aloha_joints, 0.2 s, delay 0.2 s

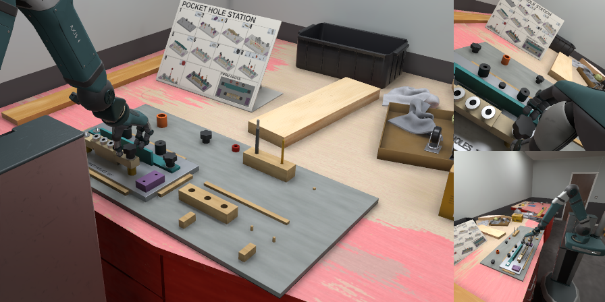R joints 79 24 131 -14 19, 175 -467 107, 21 -2 -98, -8 -100 1, 44, tips 15 17 124, 24 77 125, 6 77 125. Torso joints 753. Base. Camera -736 309 779, 53 -68 -50, -78 -62 1
[1.383, 0.411, 2.292, -0.243, 0.335, 0.46, 0.015, 0.017, 0.124, 0.024, 0.077, 0.125, 0.006, 0.077, 0.125, 0.753, 0.000, 0.000, 0.000]

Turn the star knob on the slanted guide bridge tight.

[1.343, 0.409, 2.251, -0.177, -0.175, 0.46, 0.015, 0.017, 0.124, 0.024, 0.077, 0.125, 0.006, 0.076, 0.125, 0.753, 0.000, 0.000, 0.000]
